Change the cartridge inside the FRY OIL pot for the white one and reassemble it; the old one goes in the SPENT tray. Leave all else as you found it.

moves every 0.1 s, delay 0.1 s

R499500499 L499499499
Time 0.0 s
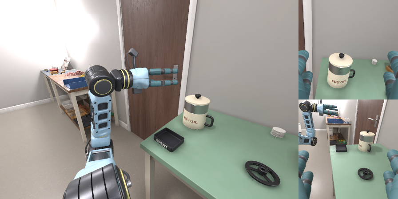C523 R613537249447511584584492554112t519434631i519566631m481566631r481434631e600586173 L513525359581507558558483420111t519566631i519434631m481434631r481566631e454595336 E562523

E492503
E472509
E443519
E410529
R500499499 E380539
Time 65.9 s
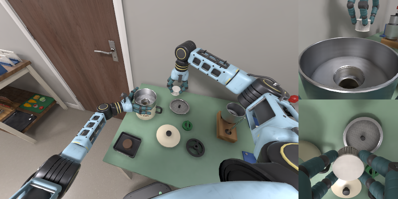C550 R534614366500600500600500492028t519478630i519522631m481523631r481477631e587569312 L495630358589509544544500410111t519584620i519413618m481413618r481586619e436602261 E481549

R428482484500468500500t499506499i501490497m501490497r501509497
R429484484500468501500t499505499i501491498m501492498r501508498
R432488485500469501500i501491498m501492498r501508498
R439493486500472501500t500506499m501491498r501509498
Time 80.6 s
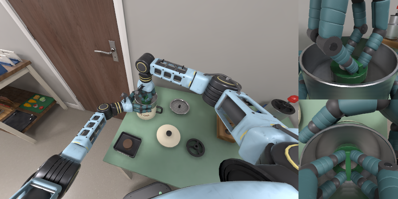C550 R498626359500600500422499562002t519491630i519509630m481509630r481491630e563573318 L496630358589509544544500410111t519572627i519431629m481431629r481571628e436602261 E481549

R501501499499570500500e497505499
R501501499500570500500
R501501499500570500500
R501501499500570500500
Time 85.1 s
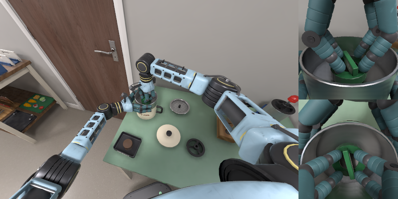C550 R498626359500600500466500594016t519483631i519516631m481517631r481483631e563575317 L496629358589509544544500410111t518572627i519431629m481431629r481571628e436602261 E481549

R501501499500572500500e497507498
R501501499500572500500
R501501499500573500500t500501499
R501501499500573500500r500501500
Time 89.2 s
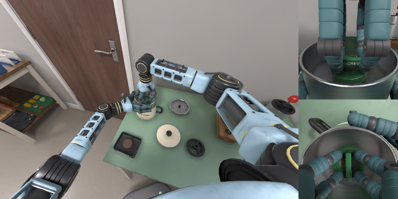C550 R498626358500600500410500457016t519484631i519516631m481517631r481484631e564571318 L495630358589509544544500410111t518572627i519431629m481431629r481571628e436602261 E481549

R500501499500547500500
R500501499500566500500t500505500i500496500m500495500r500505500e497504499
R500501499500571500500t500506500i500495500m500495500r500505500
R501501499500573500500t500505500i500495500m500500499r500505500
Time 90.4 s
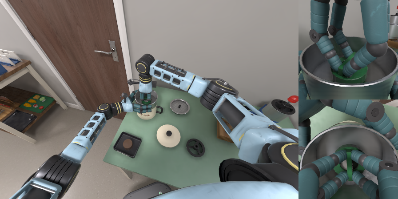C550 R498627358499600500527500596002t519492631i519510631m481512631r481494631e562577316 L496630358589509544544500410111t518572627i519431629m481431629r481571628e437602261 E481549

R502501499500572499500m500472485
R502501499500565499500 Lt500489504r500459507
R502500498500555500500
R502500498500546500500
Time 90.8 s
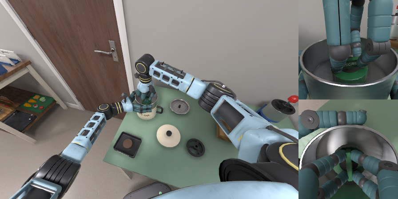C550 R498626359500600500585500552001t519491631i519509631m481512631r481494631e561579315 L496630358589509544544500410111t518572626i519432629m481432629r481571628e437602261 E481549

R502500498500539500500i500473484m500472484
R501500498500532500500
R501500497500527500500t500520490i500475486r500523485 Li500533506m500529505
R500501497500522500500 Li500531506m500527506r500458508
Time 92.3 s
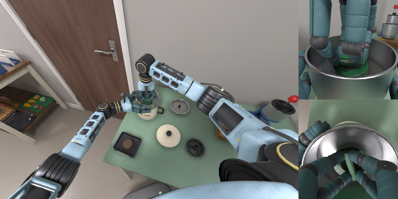C550 R499626359501600500600499503003t517489632i519508631m481518632r481498629e560582314 L495630357590509542542500409111t519573626i519435631m481435631r481572628e436601261 E481549

Rt500495500i500504500m500504500r500495500 Lt500505497i500496498m500496498r500504497
R499497498t501491499i500511499m500507499r500485501e500496502 L499492499t500509495i500484491m500485491r500507495
R499490498i500511500m500507499r500485502 L496483498t500509495i500486492r500507495
R499480499t501495500i500508500 L492471495t500503498i500490494r500504497
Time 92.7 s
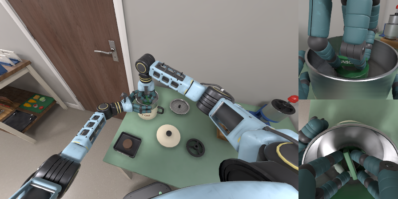C550 R498626358500600500600500501016t517482631i519515631m481524632r481490629e560581315 L495628358589509544544500410111t519580622i519427627m481427627r481577624e435602260 E481549

R499473498t501499500m500499499r500493501 L489462494t500498501m500496497
R500473498m500494500 L489462493
R500477499t500501500m500493500 L491467494
R500485499t500501500 L494478495
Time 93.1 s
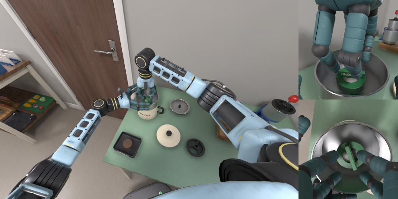C550 R498618358500600500600500501025t519479631i519520631m481524631r481481631e561578316 L492617356589510544545500410111t519580622i519420623m481420622r481580622e427603257 E481549

R500492499
hold
hold
hold
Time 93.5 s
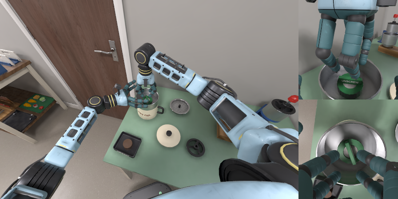C550 R498615358500600500600500500024t518480631i519520631m481520631r481481631e560577316 L491613356589509544544500410111t519580622i519420623m481420622r481580622e426603256 E481549

R508493500503499500500t500494500i500506500m500506500r500493500 Lt500491506i500509506m500508505r500493505
R517489501507497500500 L501499498t500488508i500513508m500511507r500489507
R535490504514495501500 L507496492499501503500t500488507i500513507m500511507r500489507e492496500
R551498506521492501500 L516493483497502508500t500487505i500513505m500510506r500489506e485494499
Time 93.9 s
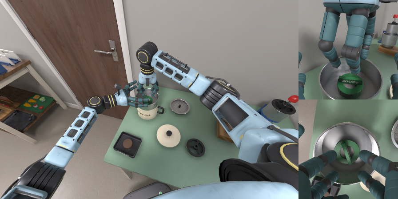C550 R503613359500600507600500503034t518474631i519525631m481525631r481475631e566577316 L492613355589510544544500410111t519570629i519430629m481429628r481572628e426603256 E481549

R564508507526491502500 L528489471494504513500t500487502i500512502m500510503r500490503e476489499
R570516507528489502500 L538489459492506518500t500488501i500511501m500511502r500490502
R571523506528489503500 L546491451491507521500t500489500i500513501m500513501r500486501
R570529506527489504500 L550496446491508524500t500489499i500512500m500512500r500487500
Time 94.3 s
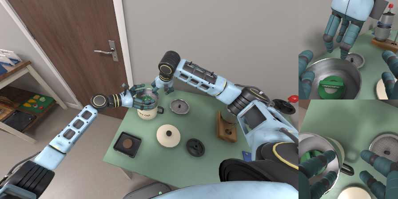C550 R525617363494593537599501514036t518474631i519526631m481526631r481474631e594578305 L503610344588529538539500408095t519555632i519443631m481441631r481559631e416598256 E481549

R567536505526490504500 L551505444491508525500t500489500i500512500m500511500r500488500
R562541505524491505500 L550515445491507525500t500495500i500510500m500511500r500489500
R552545504520492505500 L545529450492506523500t500495500i500504500m500509500r500495500
R540547502515493504500 L540540457493506520500i500504500m500504500r500495500
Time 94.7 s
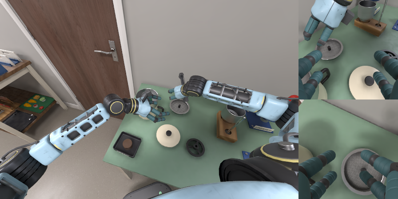C550 R546630367484578561597500525036t518474631i519526631m481526631r481474631e613569288 L520615326578556527532501405074t519545631i519455631m481454631r481547631e417591263 E481549

R526542501510495503500 L529550467495505515500m500504500r500496500
R514534500 L519552477496503510500t500495500i500509500m500507500r500491500
R506521499 L510546486498502506500t500499500i500501500m500502500r500498500e515510498
R501509499501500500500 L504535493e510508497
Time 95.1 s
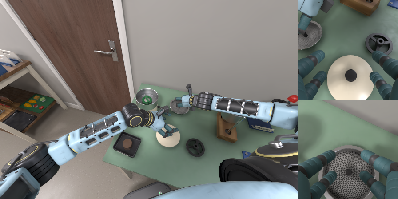C550 R552642367479572566595501530036t518474631i519526631m481526631r481474631e615569284 L528632317570568520528500404064t519541631i519460631m481459631r481541631e424594264 E481549

L501521496r500502500e505504499
Lt500501500
hold
hold
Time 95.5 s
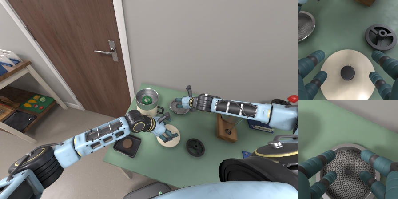C550 R553643367479572567596500530036t518474631i519526631m481526631r481474631e615570285 L528637316570569520527500404068t519542631i519458631m481458631r481542631e425595264 E481549

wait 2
R498505502t500505500i500495500m500495500r500504500e496503505
R496510506e493509507
R496516507r500504500
R497518505t500503499i500495499m500495499r500504499
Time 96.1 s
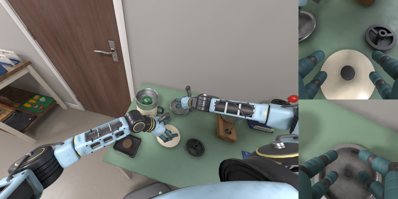C550 R552646369479572567596500530027t518478631i519522631m481522631r481477631e614572286 L528638316570569520527500404068t519542631i519458631m481458631r481542631e425595264 E481549

R499517502500500499500t500508497i500487496m500488496r500512496
R499514499t500500501i500500501m500500501r500501500 L500499499
R499509499t500498501i500503501m500503501r500499501
hold
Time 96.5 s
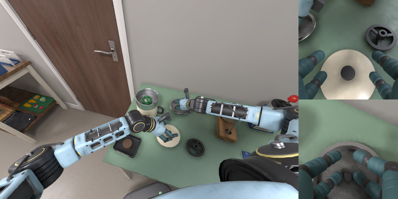C550 R551651370480572566596500530021t518481631i519518631m481518631r481482630e612576287 L528637316570569520527500404068t519542631i519458631m481458631r481542631e425595264 E481549

hold
Rm500501500
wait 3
Rm500492500r500508500
Rm500488498r500512498
Rm500488498r500512498
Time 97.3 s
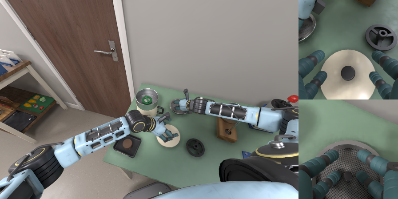C550 R552652370480572567596500530026t518479631i519521631m481518631r481482631e612576287 L528637317570569520527500404068t519542631i519458631m481458631r481542631e425595264 E481549

Rm500487497r500513497
Rm500487497r500513497
Rm500487496r500513496
hold
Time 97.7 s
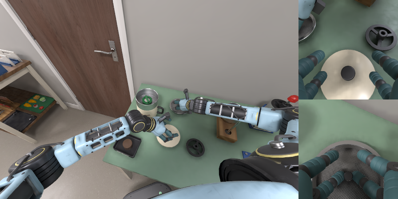C550 R552652370480572567596500530026t518479631i519521631m481513631r481487631e612576287 L528637317570569520527500404068t519542631i519458631m481458631r481542631e425595264 E481549

hold
hold
R499488499
R499476499
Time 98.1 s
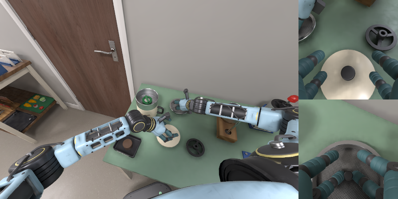C550 R551651370480572566596500530026t518479631i519521631m481513632r481488631e612575287 L528637317570569520527500404068t519542631i519458631m481458631r481542631e425595264 E481549

R496457499500499500500
R491443497500498500500
R483433496500496500500
R474430495500493500500
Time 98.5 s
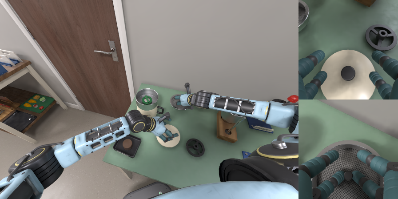C550 R549635369479572566595500531026t518479631i519521631m481513632r481488631e615568286 L528637316570569520527500404068t519542631i519458631m481458631r481542631e425595264 E481549

R463433493500490500500
R453439492500488500500
R443448490500486501500
R436457489500484501500
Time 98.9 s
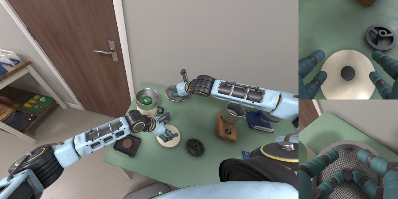C550 R537616367472572563591500541026t518479631i519521631m481513632r481488631e615565287 L528637317570569520527500404068t519542631i519458631m481458631r481542631e425595264 E481549

R431469488500482500500e471522530
R428479487501482500500e463524533
R430492487500482500500e461524531
R436503488500484501500e462523525
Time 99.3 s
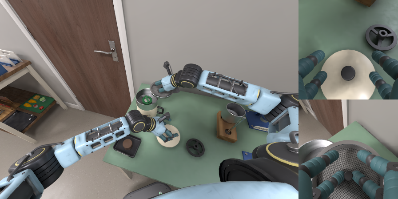C550 R512606363459572556580500560026t518479631i519521631m481513632r481488631e603574299 L528638317570569520527500404068t519542631i519458631m481458631r481542631e425595264 E481549

R452511491500488501500e471520516
R468515493501492501500e482514508
R484513495
hold
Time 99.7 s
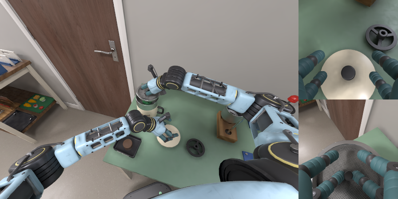C550 R498610360452572550573500569026t518479631i519521631m481513632r481488631e595579303 L528637316570569520527500404068t519542631i519458631m481458631r481542631e426595264 E481549

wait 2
R500499499
hold
R499502499
R498508499
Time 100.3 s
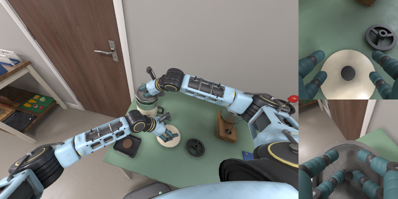C550 R498611360452572550572500569026t518479631i519521631m481513632r481488631e595580303 L528637316570569520527500404068t519542631i519458631m481458631r481542631e426595264 E481549

R498512499
R498514499
R499513499
R499512499
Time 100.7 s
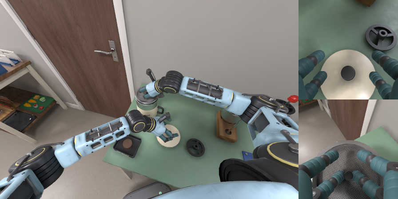C550 R498615361452572550572500569026t518479631i519521631m481512632r481487632e594581303 L528637316570569520527500404068t519542631i519458631m481458631r481542631e426595264 E481549

R499509499
hold
R499504500
hold
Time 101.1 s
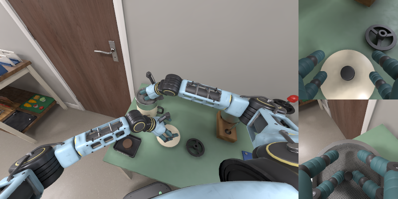C550 R497618361452572550572500569026t518479631i519521631m481512631r481487632e594582302 L528638317570569520527500404068t519542631i519458631m481458631r481542631e426595264 E481549

hold
hold
Rm500490496r500509496 L503505500t500494500i500505500m500505500r500494500
Rm500497499r500503499 L506512501500500499500t500488500i500511500m500511500r500488500
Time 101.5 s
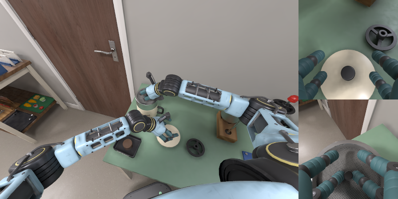C550 R498618361452572550572500569026t518479631i519521631m481513632r481487632e594582302 L529638317570569520527500404067t519541631i519458631m481458631r481542631e426595264 E481549

Rt500499500i500501500m500501500r500499500 L507517501i500511500m500511500
Rt500496500i500504500m500503500r500497500 L505519501t500496499i500506499m500506499r500494499
Rt500494500i500506500m500505500r500495500 L502518500t500485497i500523495m500523495r500477495
Rt500490500i500510500m500519499r500481499 L501515499t500496499i500507499m500507499r500493499
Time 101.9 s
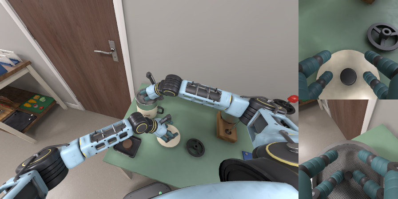C550 R498618361452572550572500569032t518476631i519524631m481515632r481484632e594582302 L531644317570568519527500404043t519530630i519470631m481470631r481529631e429597263 E481549

Rt500494500i500506500m500516499r500484499 L500509499t500486497i500519495m500519495r500481495
Rt500497500m500512499r500489499 Lt500506502i500492502m500492502r500509502
Rm500504500 L499501499r500511502
Rm500501500 Lt500509502m500488502r500513502
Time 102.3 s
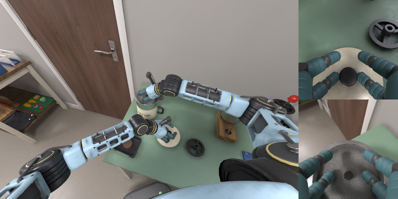C550 R498618361452572550572500569044t518470631i519530631m481530631r481470631e594582302 L531646317570568520527500404034t519526631i519476630m481475630r481525630e430598263 E481549

Lm500494501r500506501
Lm500498500r500501500
Lm500511501r500489501
hold
Lm500511500r500489500
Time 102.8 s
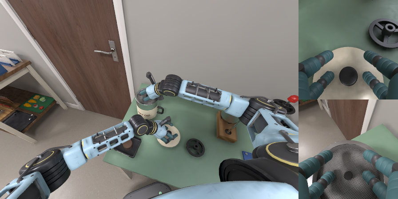C550 R498618361452572550572500569043t518470631i519530631m481530631r481470631e594582302 L531646317570568520527500404043t519530631i519470631m481473632r481527632e430598263 E481549

Lm500510499r500489499
Lm500509499r500489499
Lm500513498r500487498
hold
Lm500513497
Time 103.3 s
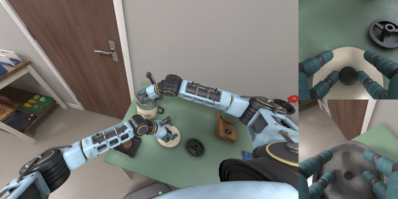C550 R498618361452572550572500569043t518470631i519530631m481530631r481470631e594582302 L531646317570568520527500404043t519530631i519470631m481480633r481520633e430598263 E481549

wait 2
R499489499t500488500i500512500m500512500r500488500 L499489499
R501478499t500477500i500523500m500523500r500477500 L499477500
R510468501i500522500 L498457502500498500500
R523467502 L496444505500497500500
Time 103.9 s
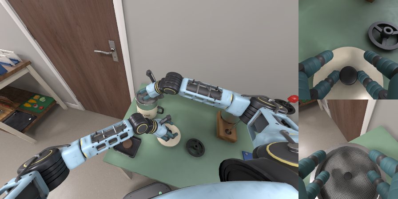C550 R498613361452572550572500569079t518451632i519546632m481547632r481453631e595580303 L530640318570568520528500404043t519530631i519470631m481480633r481521633e428596264 E481549

R544472505 L491433511500494500500e488476514
R560478507 L487430518500491500500e488472515
R571485510 L480432527500487500500e488471515
R575490510 L475437534500484500500e491473513
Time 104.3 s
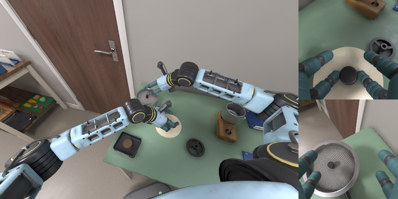C550 R516605363452571550572500569089t518447631i519553631m481553631r481447631e607570295 L526618323568569527537500407043t519530631i519470631m481480633r481521633e424588269 E481549

R572493510501500500500 L469446542500480500500e492476511
R566495509 L465454548501477499500e495478510
R553497507 L462465553501475499500e497481508
R539498505 L460475556501474500500e501484507
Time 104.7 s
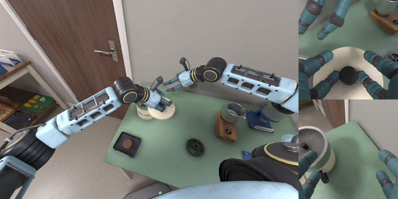C550 R538603367451571551572500569089t518447631i519553631m481553631r481447631e618557284 L515602340559568543558500419043t519530631i519470631m481480633r481521633e422580272 E481549

R522499503 L460489555500474500500e504488506
L463500551500476500500e507493505
L472510538500481500500e507499503
L481514524501487500500e506503501
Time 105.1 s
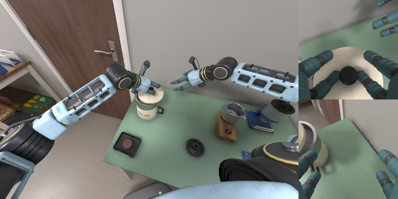C550 R544603368451571551572500569089t518447631i519553631m481553631r481447631e619554281 L503600357546569556578499438044t519530631i519470631m481480633r481521633e423577274 E481549

L490512511
R500499498
hold
hold
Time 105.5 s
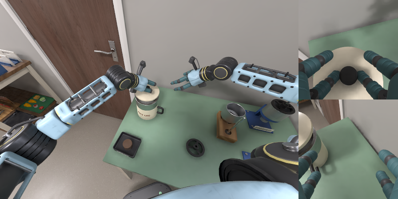C550 R544603368451571551572500569089t518447631i519553631m481553631r481447631e619554281 L500603361542568560582500442044t519530631i519470631m481480633r481521633e424578273 E481549

hold
L499505498
L499509497500500501500
L499512497
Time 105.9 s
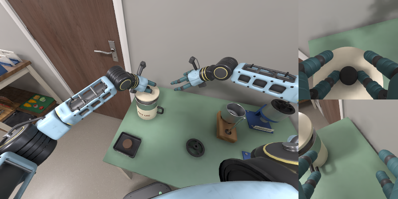C550 R544603368452571551572500569089t518447631i519553631m481553631r481447631e619554281 L500605361542568560582500442044t519530631i519470631m481480633r481521633e424579273 E481549

L499512497
L499511498
L499509498
L499506499
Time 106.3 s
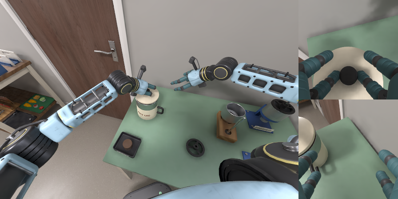C550 R544603368452571551572500569089t518447631i519553631m481553631r481447631e619554281 L500609360542568560582500442044t519530631i519470631m481480633r481521633e424581272 E481549

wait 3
L499498498m500509498r500491498
Lm500503499r500497499
Lt500501500i500499500m500499500r500501500
Lt500504500i500496500m500497500r500503500
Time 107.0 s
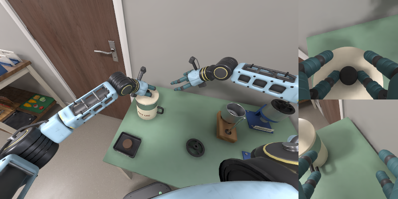C550 R544603368452571551572500569089t518447631i519553631m481553631r481447631e619554281 L500610360542568560582500442044t519530631i519470631m481479633r481522633e424581272 E481549

L500491499t500506500i500494500m500495499r500505499
L499483498t500516500i500484500m500474497r500525497
L497473495t500525500i500475500m500467497r500532497
L494467490t500518500i500481500m500473498r500526498
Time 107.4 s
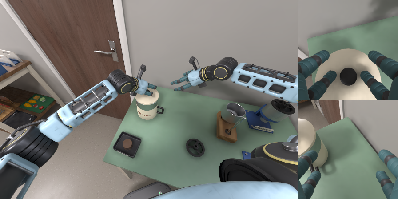C550 R544603368452571551572500569089t518447631i519553631m481553631r481447631e619554281 L500606360542568560582500442063t519541631i519461632m481467633r481534633e424580273 E481549

L488462482499500500500t500508499i500490499e483485500
L482459474499500501500m500495499r500505499
L479461470498500501500r500501500
L479465470498500501500t500499500
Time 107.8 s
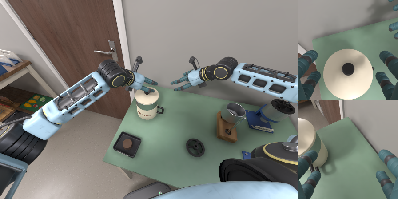C550 R544603368451571551572500569089t518447631i519553631m481553631r481447631e619554281 L495592353541569559582501443090t519553631i519447631m481447631r481553631e417575272 E481549

L482473475498500501500
L487481481
L492489488
hold
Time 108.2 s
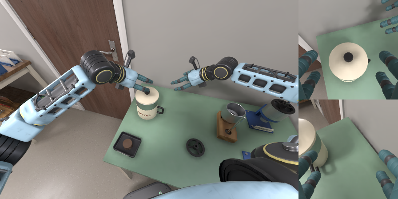C550 R544603368451571551572500569089t518447631i519553631m481553631r481447631e619554281 L490585346541570558582500443089t519553631i519447631m481447631r481553631e411572270 E481549

hold
hold
hold
hold
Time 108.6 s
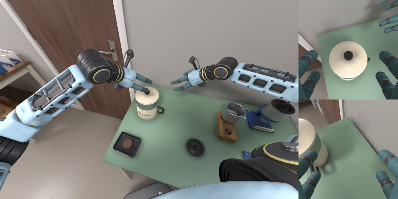C550 R544603368452571551572500569089t518447631i519553631m481553631r481447631e619554281 L490584346540571558582500443089t519553631i519447631m481447631r481553631e411572270 E481549

hold
hold
hold
hold
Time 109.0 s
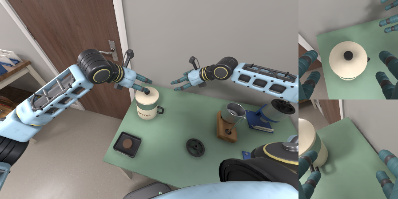C550 R544603368452571551572500569089t518447631i519553631m481553631r481447631e619554281 L490584346540571558582500443089t519553631i519447631m481447631r481553631e411572270 E481549

done
